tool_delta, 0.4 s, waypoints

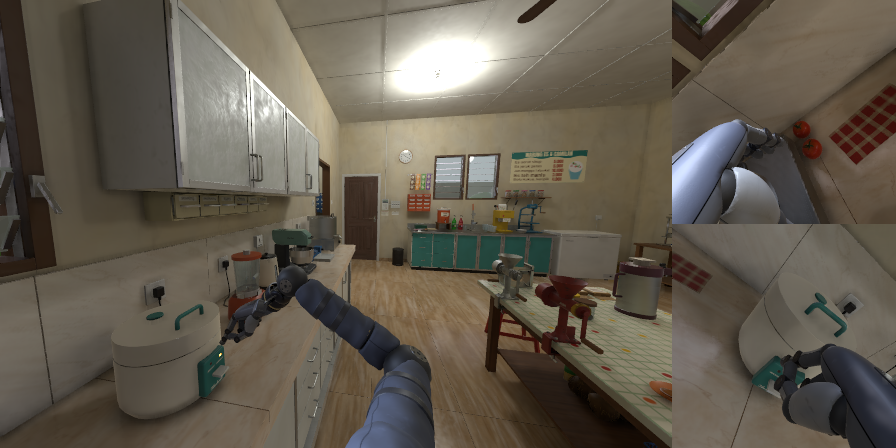R -235 372 545, -14 99 4, -95 -14 27, 0, tips 33 78 94, 28 106 124, 5 40 64, -10 37 58, -22 38 54. L -543 246 60, 0 100 0, 98 0 -19, 96, tips 15 12 123, 21 -106 124, 4 -106 125, -13 -107 122, -28 -104 102. Camera 593, 0 11 99, 100 0 0

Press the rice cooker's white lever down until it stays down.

R427515596488499508500t500500500i500504498m500500500r500500500l500500500 L500500500
